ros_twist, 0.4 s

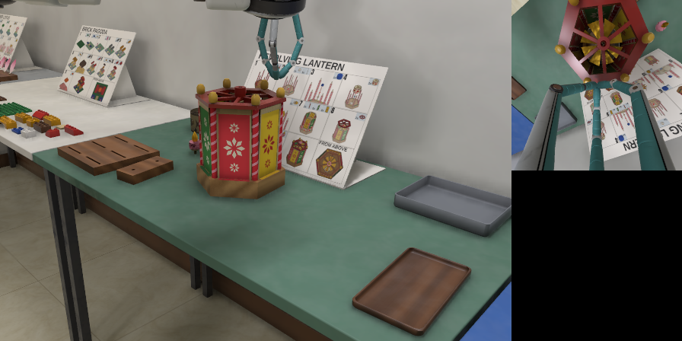R 567 -439 258, 0 0 -100, 99 13 0, 1, tips 0 -6 200, 6 4 198, -6 4 198. Base. Camera -459 -789 448, 87 34 -36, 37 -93 1

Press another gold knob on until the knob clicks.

twist: {linear: {x: 0.088, y: 0.085, z: -0.033}, angular: {x: 0.00, y: 0.00, z: 0.00}}
gripper: {position: 0.000}
thumb: {thumb_x: 0.000, thumb_y: 0.000, thumb_z: 0.000}
index: {index_x: 0.000, index_y: 0.000, index_z: 0.000}
middle: {middle_x: 0.000, middle_y: 0.000, middle_z: 0.000}
cmd_vel: {linear: {x: 0.000, y: 0.001}, angular: {z: -0.001}}
